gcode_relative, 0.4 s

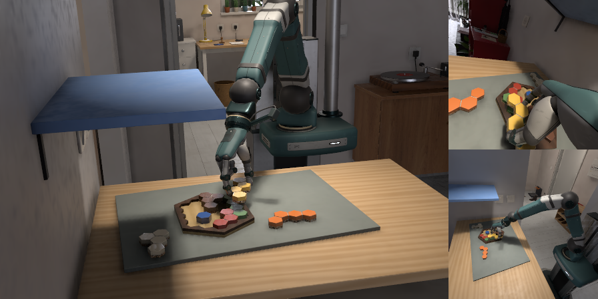R 576 -307 72, 21 17 -96, 60 -80 -1, 38, tips 15 10 124, 15 82 125, 6 45 64. Base. Camera 1664 -515 531, -94 15 -31, 17 98 -4

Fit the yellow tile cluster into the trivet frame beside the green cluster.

G91 G1 X23.6 Y-44.9 Z-8.7 A-0.1 B-0.1 C-2.1 S23.2
